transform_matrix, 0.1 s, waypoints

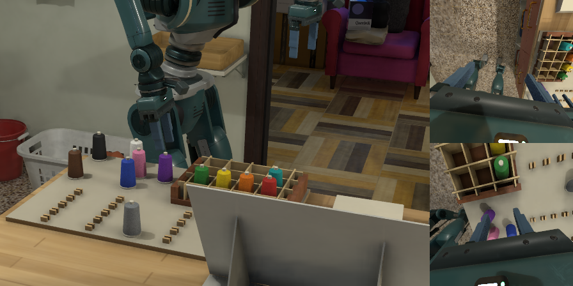R 235 -472 143, 21 5 -98, 22 -98 0, 51. L 410 -75 323, 0 0 -100, 0 -100 0, 110. Base. Camera 1154 -1819 772, -47 81 -36, 86 51 3
right matrix: 0.953 0.216 0.212 0.235 0.210 -0.976 0.047 -0.472 0.217 0.000 -0.976 0.143; gripper: 0.051
left matrix: 1.000 0.002 -0.001 0.410 0.002 -1.000 -0.001 -0.075 -0.001 0.001 -1.000 0.323; gripper: 0.110
base: 0.000 0.000 0.000

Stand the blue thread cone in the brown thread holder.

right matrix: 0.952 0.213 0.220 0.185 0.208 -0.977 0.048 -0.490 0.226 0.000 -0.974 0.135
left matrix: 1.000 0.002 0.000 0.410 0.002 -1.000 0.000 -0.075 0.000 0.000 -1.000 0.323
